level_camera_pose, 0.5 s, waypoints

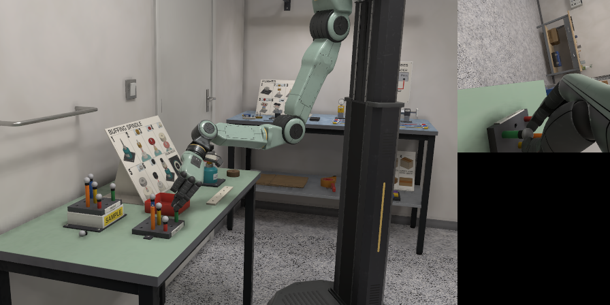R -153 449 1350, -52 84 -16, 24 -4 -97, 3, tips 18 39 148, 22 69 151, 8 54 76, -13 52 67. Base. Camera 523, 0 21 98, 100 -2 0
R462612588448584484524496403003t500500500i500500500m500500500r500500500 B500500500

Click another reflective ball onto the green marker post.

R462611587448584485524498403000t501510497i502487496m500500501
